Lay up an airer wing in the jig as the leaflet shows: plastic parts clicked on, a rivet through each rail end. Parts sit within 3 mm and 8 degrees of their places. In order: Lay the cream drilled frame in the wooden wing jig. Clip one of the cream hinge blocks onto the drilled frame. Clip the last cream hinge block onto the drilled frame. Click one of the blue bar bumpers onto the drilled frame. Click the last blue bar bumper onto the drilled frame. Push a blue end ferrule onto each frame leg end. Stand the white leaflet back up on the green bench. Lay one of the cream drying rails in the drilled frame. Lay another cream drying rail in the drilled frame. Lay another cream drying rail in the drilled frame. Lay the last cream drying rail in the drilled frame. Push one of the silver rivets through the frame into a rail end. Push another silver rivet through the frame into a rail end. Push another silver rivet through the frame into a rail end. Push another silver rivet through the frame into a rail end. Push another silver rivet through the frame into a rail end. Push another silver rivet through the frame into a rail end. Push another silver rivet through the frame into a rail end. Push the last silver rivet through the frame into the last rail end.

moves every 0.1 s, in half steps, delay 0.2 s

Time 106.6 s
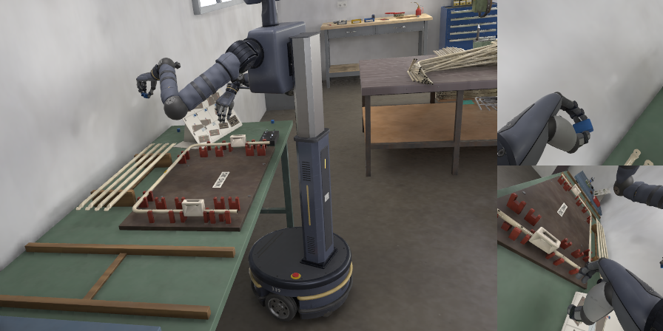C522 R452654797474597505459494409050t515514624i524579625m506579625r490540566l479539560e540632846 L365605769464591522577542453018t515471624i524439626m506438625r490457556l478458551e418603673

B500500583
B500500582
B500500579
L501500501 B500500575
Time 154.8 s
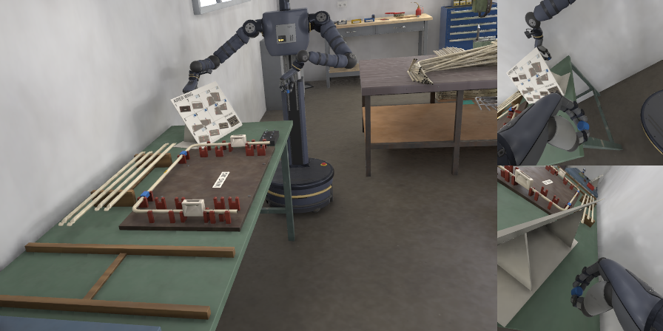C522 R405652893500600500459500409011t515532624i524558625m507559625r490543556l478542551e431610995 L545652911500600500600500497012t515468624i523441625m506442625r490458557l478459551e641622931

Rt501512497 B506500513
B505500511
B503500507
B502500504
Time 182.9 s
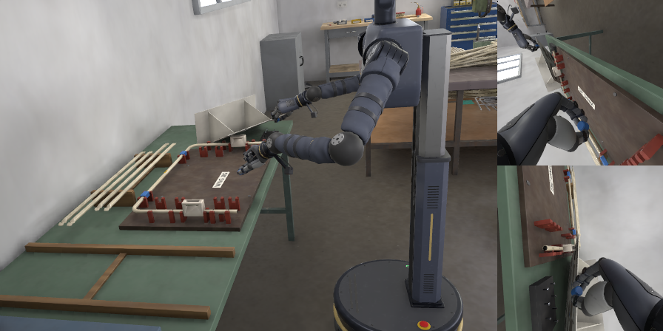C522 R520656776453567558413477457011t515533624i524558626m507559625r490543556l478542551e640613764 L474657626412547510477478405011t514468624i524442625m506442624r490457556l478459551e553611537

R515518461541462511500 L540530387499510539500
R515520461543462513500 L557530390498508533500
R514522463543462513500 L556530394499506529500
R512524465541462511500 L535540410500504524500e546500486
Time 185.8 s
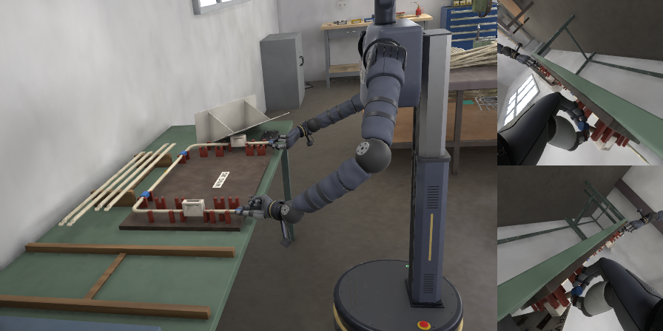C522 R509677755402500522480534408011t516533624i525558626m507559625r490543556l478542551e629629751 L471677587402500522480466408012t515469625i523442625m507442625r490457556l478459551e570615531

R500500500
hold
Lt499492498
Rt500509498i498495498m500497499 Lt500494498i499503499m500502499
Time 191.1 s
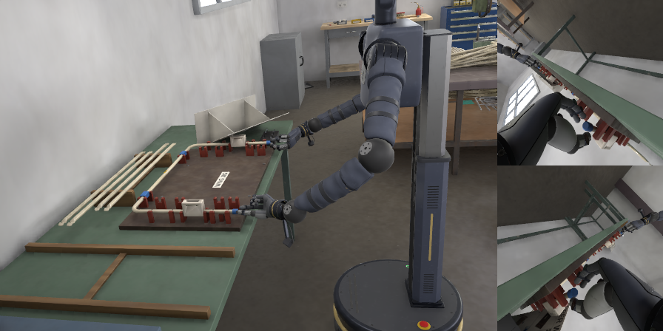C522 R509677755402500522480534408025t515527624i524567625m507567625r490541566l479539559e628630751 L471676586402500522480466408025t516474625i523433626m507434625r490460566l479461559e570616531

hold
hold
hold
hold
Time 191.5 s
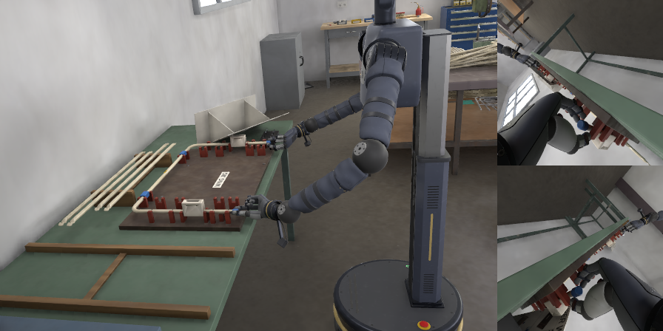C522 R506677755402500522480534408025t515527624i524567625m507567625r490541566l479539559e626630751 L469676587402500522480466408025t516474624i523433626m507434625r490460566l479461559e568616532

Rt500503500i500496500m500495500 Lt499496500i500505500m500503501
R500500500t500504500i500495500 Lt499495500i500506500m500504501
Rt500504500i500495500m500495500 Lt500495500i500506500m500505500
Rt500504500i500495500m500494500 Lt500495500i500506500m500506500
Rt500503500i500495500m500495500 Lt500495500i500501500m500506500
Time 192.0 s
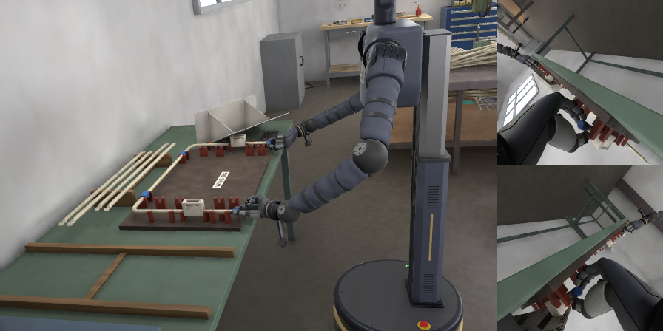C522 R506677755402500522480534408018t515529624i524563625m507563625r490541566l479539559e627630751 L469676587402500522480466408018t515470624i523438626m507436626r490460566l479461559e568616532

Rt500499500i500495500m500494500 Lt500499500i500503499m500501500
Rt500501500i500499500m499498499 Lt501495498i499504498m499502498r500500499
Rt500506499i500498499m499497498 Lt501492497i499507498m499503497r500500497l500500497
Rt501511497i499497498m499496497r500500497l500500497 Ll501500497
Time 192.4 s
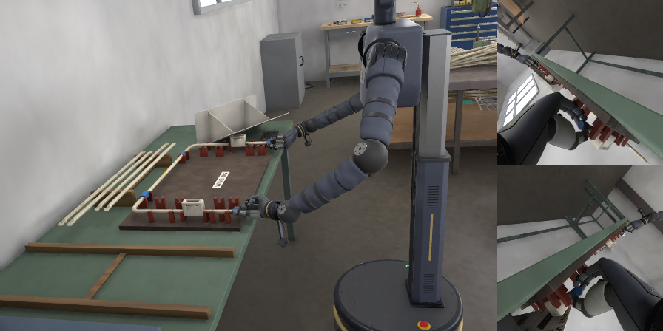C522 R506677755402500522480534408014t515530624i524559626m507559626r490541566l479539559e626630751 L469676587402500522480466408014t515468625i524439626m507439626r490460566l479461559e568616532

Rt501513496i499495498m500494497l501500497 Lm500504498r500500497
Rr500500497 Lt500492498m500504499r500500497l501499498
Rt501511497i499494499r500500497l501501498 Lr500500497l500500498
Ri499494498l501500498 Lr500500497l500500498
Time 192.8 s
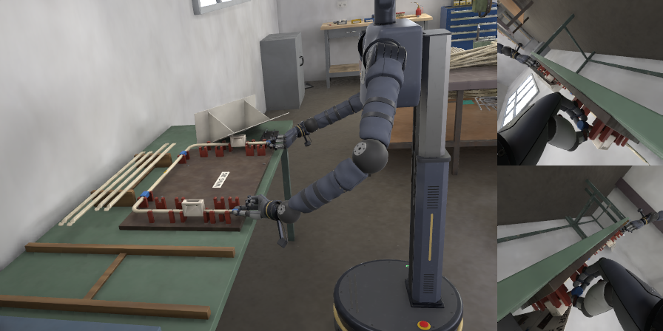C522 R506677755402500522480534408011t515532624i524559625m506558625r490541563l479539557e626630751 L469677587402500522480466408012t515467624i524440626m506440625r490460563l479461556e568616532

R504500499r500500497l500500498 L504498499r500500497l500500498
R506500499r500500497l500500498 L506498499l500499498
R508500499t501510497i499496498m500495498l500500498 L508498499r500499498l500499498
R510500498t500508498i499496499r500501497l500501498 L508500499t501491497i499507498l500499498
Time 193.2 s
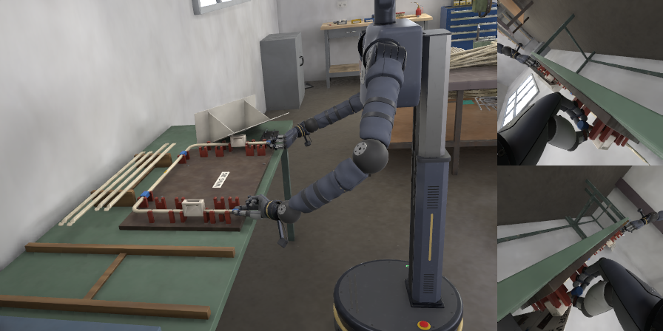C522 R506677755402500522480534408011t515532624i524558625m506558625r490541560l479540554e627630751 L469676587402500522480466408012t515467624i524440626m506440625r491460559l479460554e568616532

Rt501510497l500501498 L508500499t501490497i499508498m500505498r500499499
Rt501511497i499495499m499494498 Lt501489497r499499499l500499499
Ri499494498m499493497r499501499l500501499 Li498508497
Lr499499499
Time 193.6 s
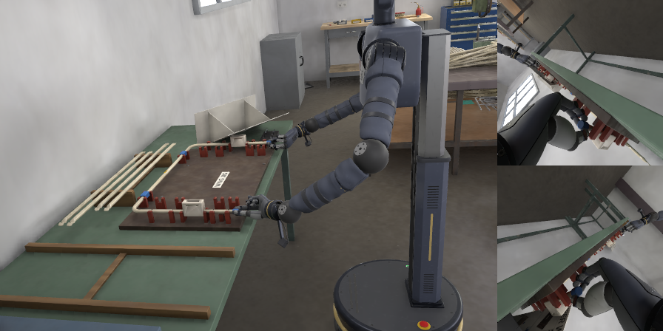C522 R507677755402500522480534408012t515532624i524559626m506559626r490541557l479541552e627630751 L469676587402500521480466408011t515466624i525440626m506440625r490459557l478459551e569616531

Rt501508498i499495499m500495498 Lt500492498i498506498m500504498r500499499
Rt500503499i500499499m500498499r501500500 Lt500497499i500502499m500501499r501500500
Rt500499500i500501500m500501500l500499500 Lt500501500i501499500m500499500r500501501
Rt500498500i500503500m500502500 Lt500502500i500498500m500498500
Rt500497500i500504500m500503500 Lt500503500i500497500m500497500
Rt500496500i500505500m500504500 Lt500504500i500496500m500496500
Rt500491500i500510500m500511499r499499504l500500502 Lt500511500i500488500m500489500r500500502l501502503
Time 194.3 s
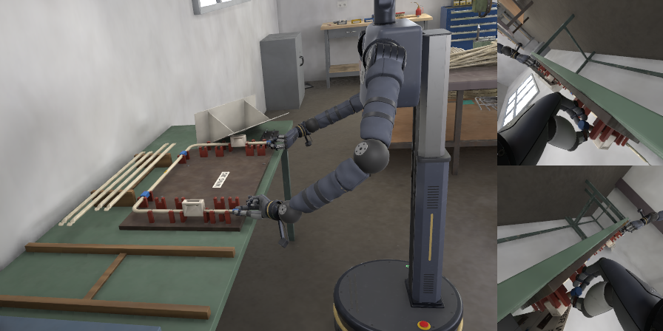C522 R508677755402500522480534408016t515530624i524561626m506561626r491542556l478541551e628630751 L470676586402500522480466408015t515468624i525438626m506438626r490459557l478458551e569616531

Rt500494500l501499505 Lt500514500i499486500m500486500r500500506l500501503
Rr499499507 Lt500511500l500502505
Rm500502500r500499505 Li499495499r500500503
Rr500499505l500500502 Lr500500502l500500502
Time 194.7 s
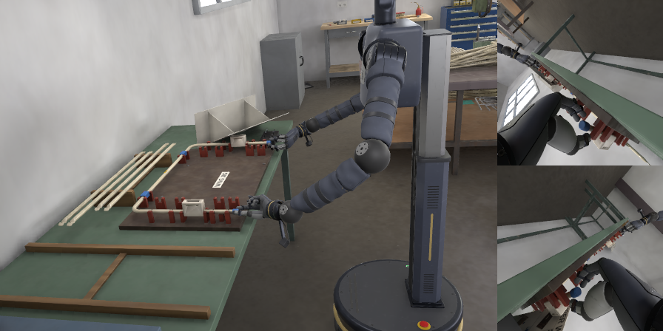C522 R508677755402500522480534408032t515523624i524569626m506570625r490541559l478540553e628630751 L470677587402500522480466408035t515478625i525427626m506428626r490460560l479460553e569616531

Rr500500502l500500502 Lr500500502l501500502
Rr500500502 Lr500500502
Rl500500502 Lr500500502
R502500500 L502500500l500500502
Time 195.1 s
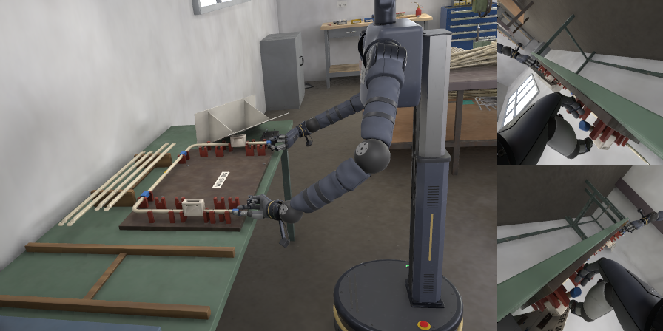C522 R508677755402500522480534408034t515522624i524571626m506572625r490540565l478540557e628630751 L470676587402500522480466408046t515484624i524423625m507422626r490460564l478460557e569616531

R510500498 L512498498
R522496496 L522496496
R539484491 L539484491e524478473
R551466489 L553466488
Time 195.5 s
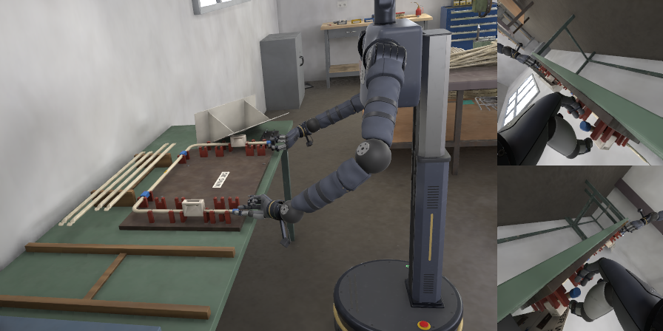C522 R510677755402500522480534408034t515522624i524571626m506572625r490540566l478540559e630629751 L472676586402500522480466408046t515484624i524422625m507422626r490460566l478461560e571615530

R549434491 L551434491
R546408496 L546406494
R565412502 L561406501
R593432509 L581426508
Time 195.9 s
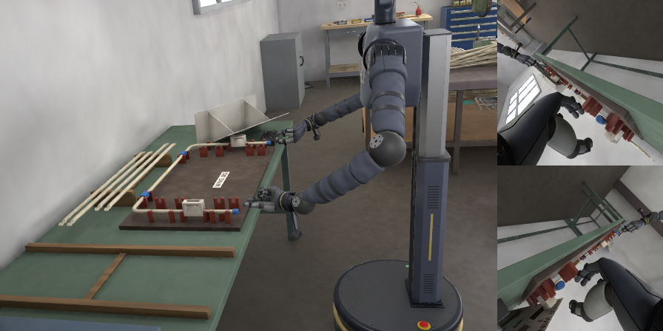C522 R519667753402500522480534408034t515522624i524571626m506572625r490540566l478540559e640624754 L481666584402500521480466408046t515484624i524422625m507422626r490460566l478461560e577609523

R610448513 L575452509
R610458513 L552472505
R583472511 L523488502
R550482509
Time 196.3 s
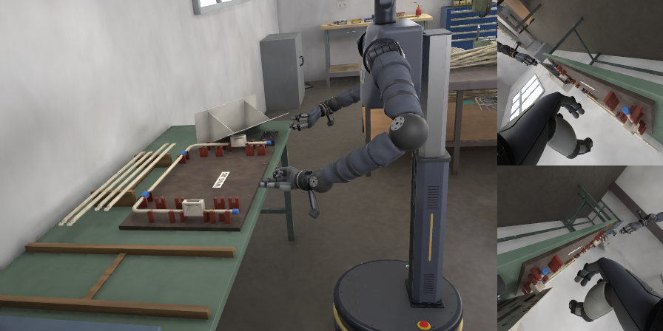C522 R539653755402501521480534408034t515522624i524571626m506572625r490540566l478540559e658610757 L496652586402501522479466408046t515484624i524422625m506422626r490460566l478461560e588595514

R521492506
hold
R502502502 L502500500
hold
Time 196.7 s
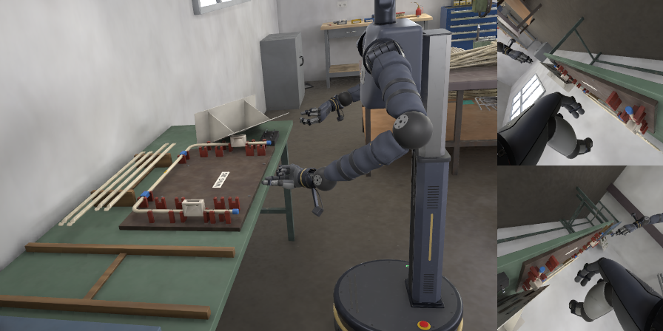C522 R548649756402500521480534408034t515522624i524571626m506572625r490540566l478540559e669603752 L497651586402500522480466408046t515484624i524422625m506422626r490460566l478461560e590594513

R502500500502500500500
hold
hold
hold
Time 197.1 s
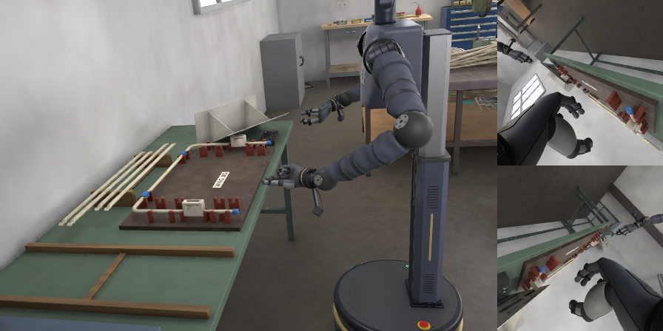C522 R549649756402500522480535408034t515522624i524571626m506572625r490540566l478540559e669603752 L498651586402500522480466408046t515484624i524422625m506422626r490460566l478461560e590594513

R500492502e499490504 L500490500e496488499
R500476502e499474504 L500476500e496472499
R500460500e500460502 L500462500e498460498
R500450500e502454502 L500450500e500452498
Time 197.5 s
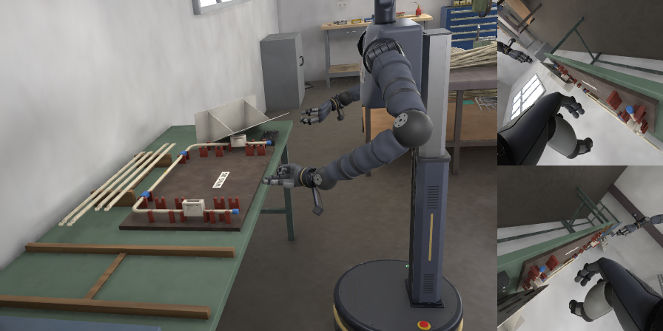C522 R548647756402500522480535408034t515522624i524571626m506572625r490540566l478540559e669601752 L498649586402500522480466408046t515484624i524422625m506422626r490460566l478461560e589591513

R500452500e500454502 L500450500e502452498
R500456500e500456500 L500454500e500456500
R500458500e500458500 L500458500e500458500
R500458500e500460500 L500460500e500460500
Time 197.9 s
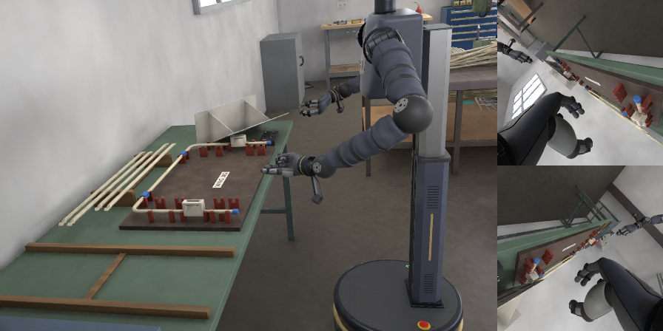C522 R548638756402500522480535408034t515522624i524571626m506572625r490540566l478540559e669593753 L498640586402500522480466408046t515484624i524422625m506422626r490460566l478461560e589583513

R500460500e500460500 L500460500e500460500
R500462498e500460498 L500460500e500460500
R500468498e497466496 L500468500e500466502
R500482500e497478496 L500484500e501480504
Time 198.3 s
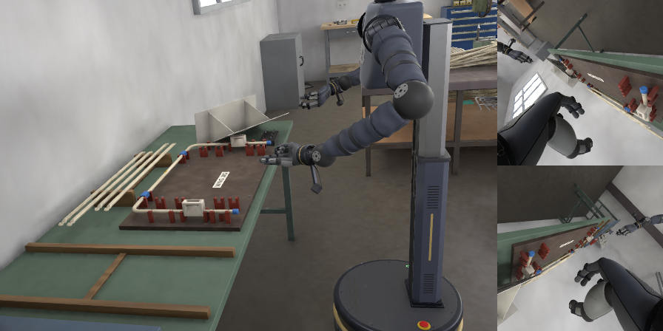C522 R548628756402500522480535408034t515522624i524571626m506572625r490540566l478540559e669582753 L498630586402500522480466408046t515484624i524422625m506422626r490460566l478461560e589572513

hold
L500500500
hold
hold
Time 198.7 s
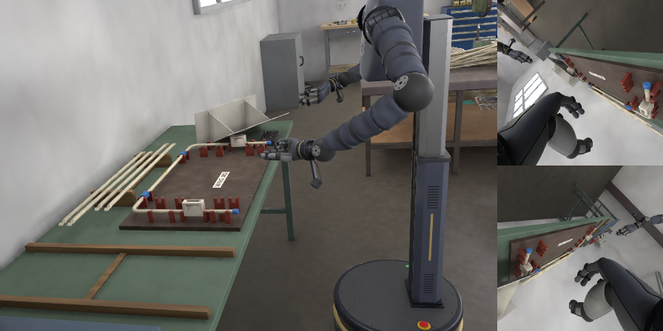C522 R548626756402500522480535408034t515522624i524571626m506572625r490540566l478540559e669579752 L498628586402500522480466408046t515484624i524422625m506422626r490460566l478461560e589570513

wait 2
L502502502500500498500
L503508508497502496500
L506512511497502494500e503510504
L507516515497502492500e507518507
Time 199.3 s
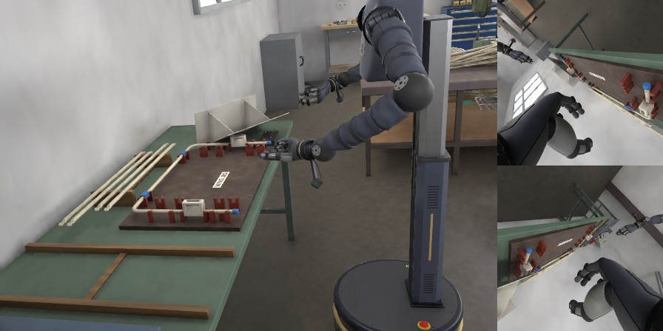C522 R548626756402500522480535408034t515522624i524571626m506572625r490540566l478540559e669579752 L498628586402501522479466408046t515484624i524422625m506422626r490460566l478461560e589570513

L509522517496502491500e507520507
L508524519496500491500e506522509
L508528521494498489500e506526511
L508530523492498487500e506528513
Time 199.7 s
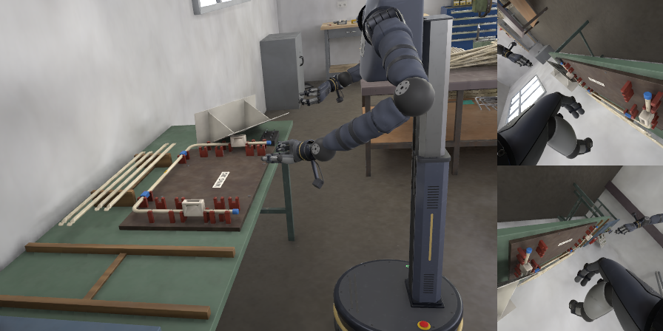C522 R548626756402500522480535408034t515522624i524571626m506572625r490540566l478540559e669579752 L499633589403507523476464410046t515484624i524422625m506422626r490460566l478461560e590573514

L504530522492494487500e505532515
L500528520492490489500e505534517
L495528519492488489500
L491524516492482491500e504538524
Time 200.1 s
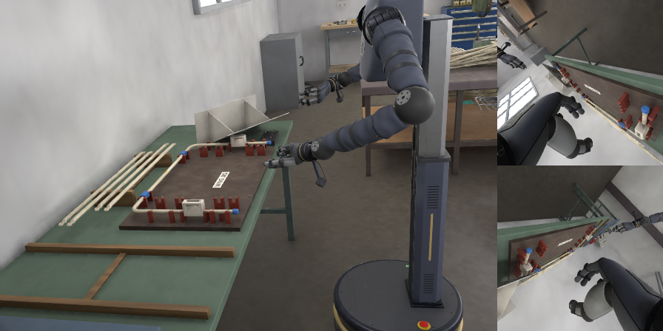C522 R548626756402500522480535408034t515522624i524571626m506572625r490540566l478540559e669579752 L500639594403516519476462411046t515484624i524422625m506422626r490460566l478461560e592579517

L485522509493476493500
L476520502495464495500e504548532
L473516495497456494500e501550536
L473512487504448497500e501548538
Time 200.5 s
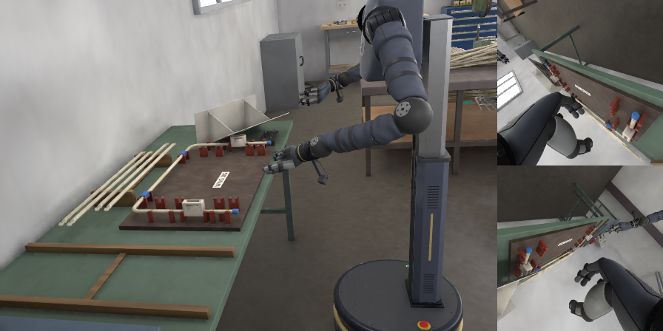C522 R548626756402500522480535408034t515522624i524571626m506572625r490540566l478540559e669579752 L497646596403523499491458410046t515484624i524422625m506422626r490460566l478461560e593590524

L474506480509442503500e500546543
L475498476516436509500e498546545
L482486477523434516500e498546547
L489478486531436523500e496544547
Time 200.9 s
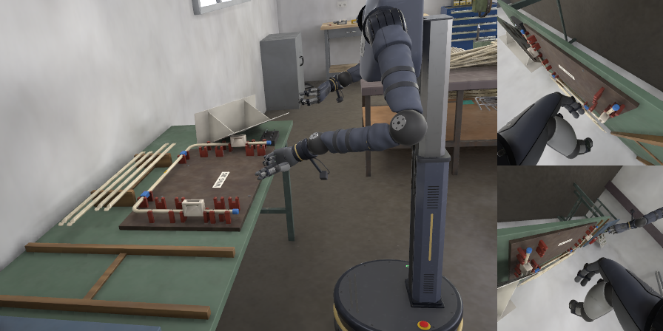C522 R548626756402500522480535408034t515522624i524571626m506572625r490540566l478540559e669579752 L492647591409524466523461411046t515484624i524422625m506422626r490460566l478461560e593598531

L501474496538442530500e496540547
L512476508545450533500e500534547
L524484522552460531500e504530542
L532492533556468530500e505524538
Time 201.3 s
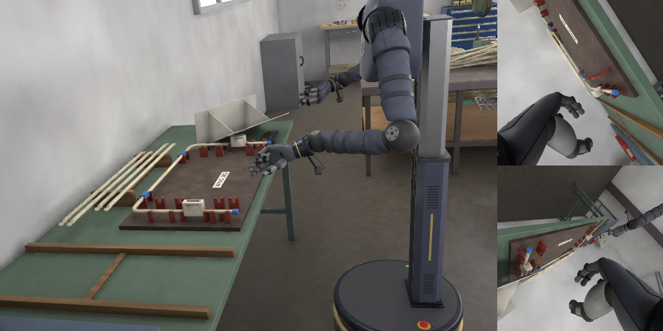C522 R548626756402500522480535408034t515522624i524571626m506572625r490540566l478540559e669579752 L492642587428522435565491425046t515484624i524422625m506422626r490460566l478461560e592607540

L540500542558476528500e508522535
L543504547560482526500e512518530
L545506549559486524500e511516528
L545504549559490524500e511514526
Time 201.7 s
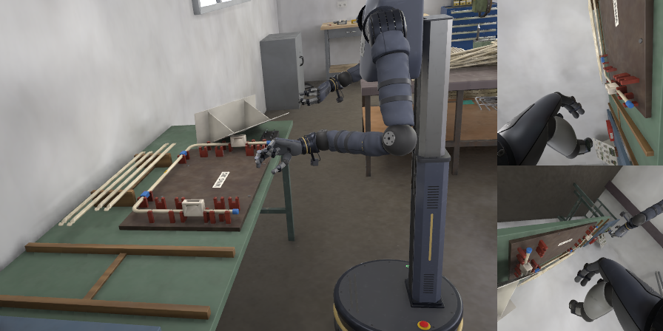C522 R548626756402500522480535408034t515522624i524571626m506572625r490540566l478540559e669579752 L500642596436539433577539449046t515484624i524422625m506422626r490460566l478461560e594613550

L543500549557492524500e513514524
L543496547555494523500e511512525
L541492545553494523500e510510523
L538488542551496523500e510510523
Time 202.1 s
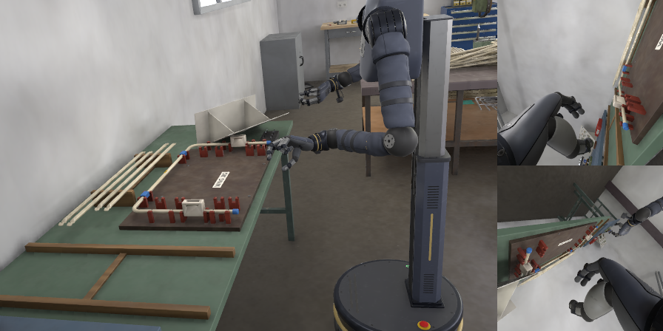C522 R548626756402500522480535408034t515522624i524571626m506572625r490540566l478540559e669579752 L509642606433551447571565473046t515484624i524422625m506422626r490460566l478461560e596615554

L535486538547498522500e510510521
L532484533542498521500e508508519
L530484529540498519500e507506517
L527486526536498518500e507506515
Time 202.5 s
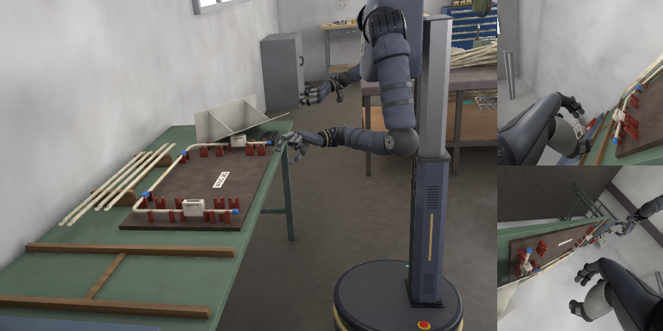C522 R548626756402500522480535408034t515522624i524571626m506572625r490540566l478540559e669579752 L517640615425556465559581502046t515484624i524422625m506422626r490460566l478461560e598617558

L524486522531500517500e506504513
L520486521527500513500e504504511
L517488515522500510500
L512492510516500509500
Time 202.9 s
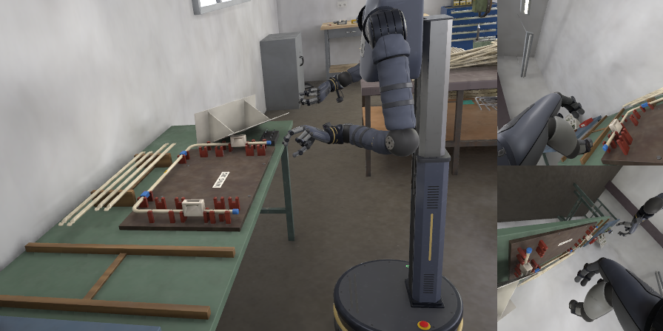C522 R548626756402500522480535408034t515522624i524571626m506572625r490540566l478540559e669579752 L522636622417552480547584525046t515484624i524422625m506422626r490460566l478461560e600619562

L509494506511500506500
hold
L502500502
L500500500500500500500
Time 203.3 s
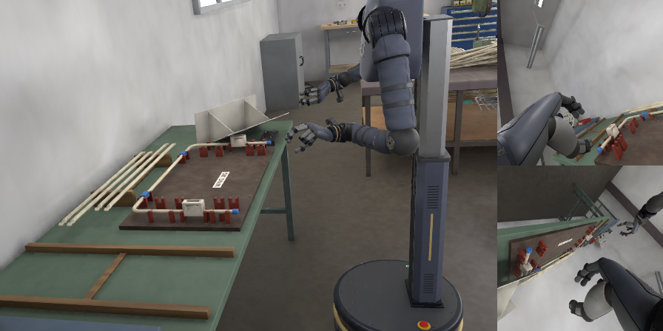C522 R548626756402500522480535408034t515522624i524571626m506572625r490540566l478540559e669579752 L524635623415550484543584533046t515484624i524422625m506422626r490460566l478461560e601619563

L500500500
hold
B501500500
B506500497
B516500493
B528500488
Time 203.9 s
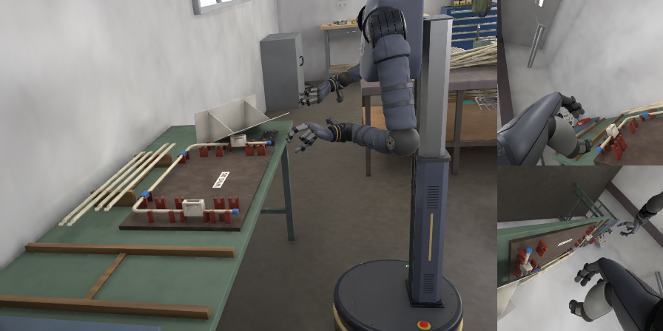C522 R548626756402500522480535408034t515522624i524571626m506572625r490540566l478540559e669579752 L524635624415550484543584533046t515484624i524422625m506422626r490460566l478461560e601619563

B538499484
B547499479
R497502503 B555499477
L499500502 B561499474
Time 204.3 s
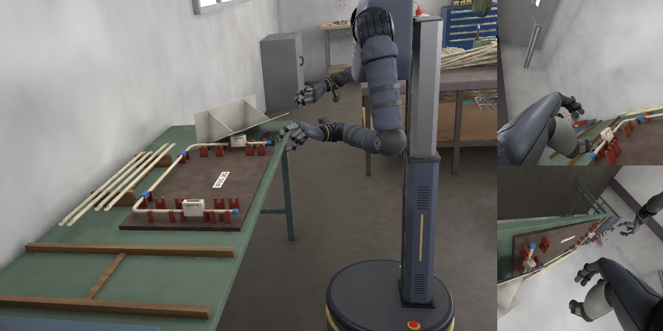C522 R542625760403500525477535409034t515522624i524571626m506572625r490540566l478540559e662579753 L514634629414550487544584532046t515484624i524422625m506422626r490460566l478461560e588619566

B565498471
B568498470
B569498471
B567498472
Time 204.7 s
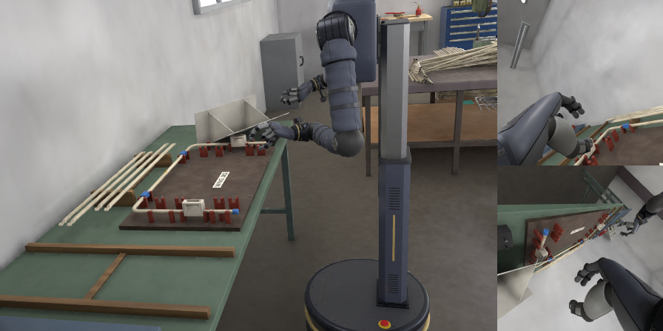C522 R527626772405500532470535411034t515522624i524571626m506572625r490540566l478540559e646579755 L488634643414550494547584528046t515484624i524422625m506422626r490460566l478461560e557619575

B564498473
B559499476
B551499479
B543499481
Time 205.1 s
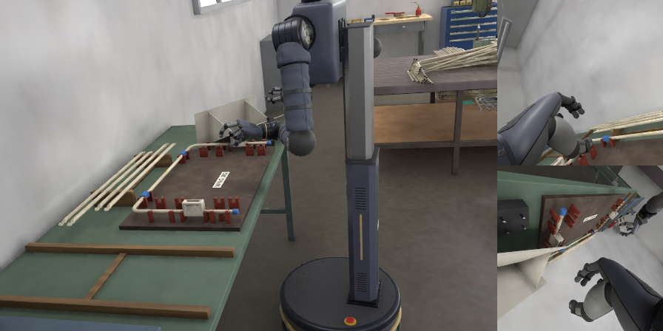C522 R510626786408500540462535414034t515522624i524571626m506572625r490540566l478540559e627579759 L460635661414550501549584524046t515484624i524422625m506422626r490460566l478461560e524619587

R503498497 L505498496 B534499485
B523500491
B512500496
L505498497 B503500497
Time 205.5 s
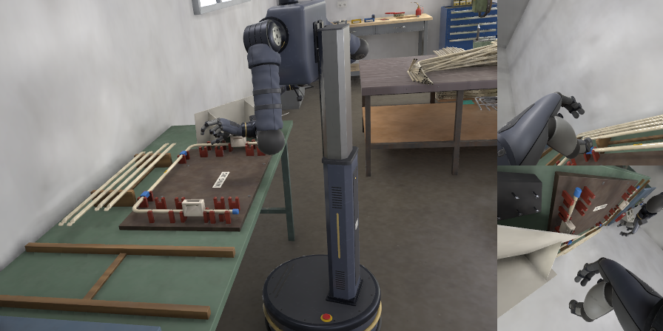C522 R498626797411500546457535417034t515522624i524571626m506572625r490540566l478540559e614579763 L441635675414550506551584521046t515484624i524422625m506422626r490460566l478461560e500619598

R505498497 B500500491
B501500483
B502500473
R497502504 B502500466
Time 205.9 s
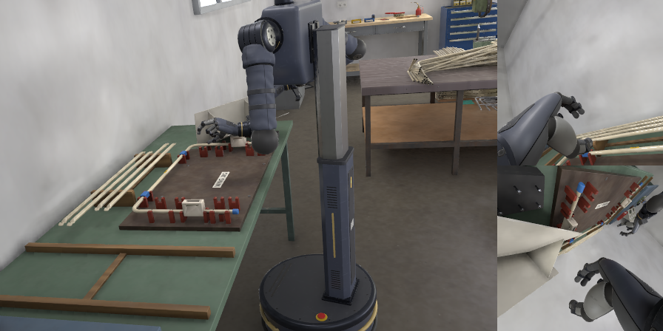C522 R500626798412500547456535417034t515522624i524571626m506572625r490540566l478540559e615579762 L441634677414550508551584520046t515484624i524422625m506422626r490460566l478461560e497619599

B503500458
B504500451
R503498498 L503498501 B504500444
B505500438
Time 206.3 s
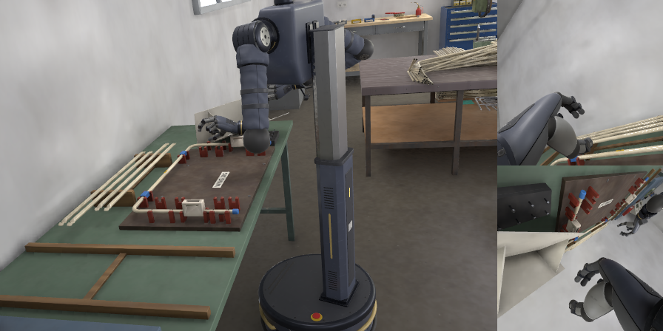C522 R512626803417500556447535423034t515522624i524571626m506572625r490540566l478540559e624579753 L441635689415550517553584515046t515484624i524422625m506422626r490460566l478461560e488619606

B505499433
R500500500 B506499428
B506499424
R503500500 B506499421
